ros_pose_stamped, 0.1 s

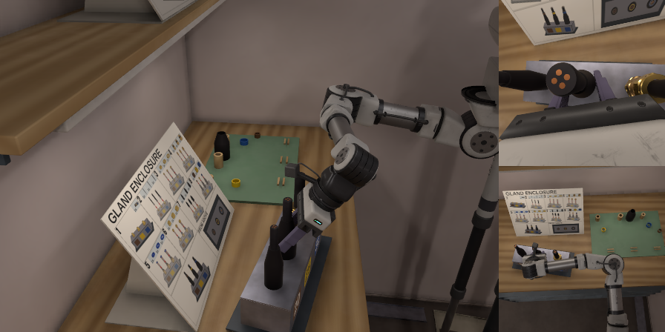R 674 409 124, 57 10 -81, 16 -99 0, 44. Base. Camera 563 1127 708, 22 -84 -49, -97 -24 -1
pose: {position: {x: 0.6743, y: 0.4090, z: 0.1244}, orientation: {x: -0.949, y: -0.077, z: -0.304, w: 0.026}}
gripper: {position: 0.0439}
base: {forward: 0.0000, left: 0.0000, turn_left: 0.000}

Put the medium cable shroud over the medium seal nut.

pose: {position: {x: 0.6751, y: 0.4102, z: 0.1225}, orientation: {x: -0.950, y: -0.077, z: -0.301, w: 0.026}}
gripper: {position: 0.0579}
